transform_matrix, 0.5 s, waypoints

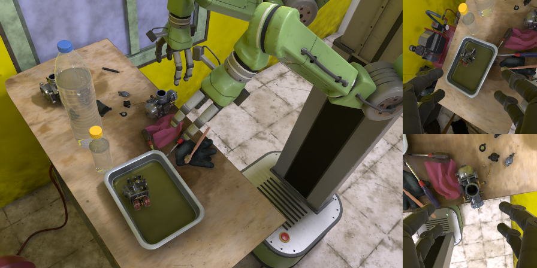R 382 -377 180, 9 -3 -100, -14 -99 2, 93, tips 18 -58 148, 18 51 148, -18 51 148, -18 -51 148. L 531 -102 299, 39 -26 -88, -89 -33 -30, 84, tips 18 54 147, 18 -47 147, -18 -47 147, -18 47 147. Camera 852 240 826, -45 -44 -77, -77 63 9
right matrix: 0.987 -0.135 0.086 0.382 -0.133 -0.991 -0.034 -0.377 0.090 0.022 -0.996 0.180; gripper: 0.093; thumb: 0.018 -0.058 0.148; index: 0.018 0.051 0.148; middle: -0.018 0.051 0.148; ring: -0.018 -0.051 0.148
left matrix: 0.215 -0.893 0.394 0.531 -0.908 -0.332 -0.257 -0.102 0.361 -0.302 -0.882 0.299; gripper: 0.084; thumb: 0.018 0.054 0.147; index: 0.018 -0.047 0.147; middle: -0.018 -0.047 0.147; ring: -0.018 0.047 0.147

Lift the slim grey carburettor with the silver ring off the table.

right matrix: 0.964 0.206 0.168 0.433 0.204 -0.979 0.030 -0.381 0.171 0.005 -0.985 0.143; gripper: 0.095; thumb: 0.018 -0.056 0.147; index: 0.018 0.055 0.147; middle: -0.018 0.055 0.147; ring: -0.018 -0.055 0.147
left matrix: -0.433 -0.626 0.649 0.443 -0.892 0.195 -0.407 -0.138 0.128 -0.755 -0.643 0.250; gripper: 0.058; thumb: 0.018 0.037 0.147; index: 0.018 -0.037 0.147; middle: -0.018 -0.037 0.147; ring: -0.018 0.037 0.147
